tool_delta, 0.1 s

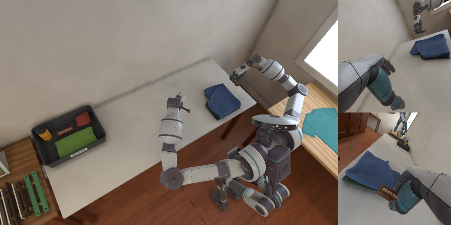R 722 1402 1294, -6 100 -2, -94 -7 -33, 31, tips 22 31 153, 29 83 155, 6 83 154. L 180 1283 895, 3 99 13, -27 13 -95, 94, tips 21 -1 154, 30 -115 155, 6 -115 155. Base. Camera 1546, 7 84 54, 100 -8 0

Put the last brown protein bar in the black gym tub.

R494538481500499511485t501511498i500491498m500496499 L500500500500500500501t500500500i500500500m500500500 B500500500
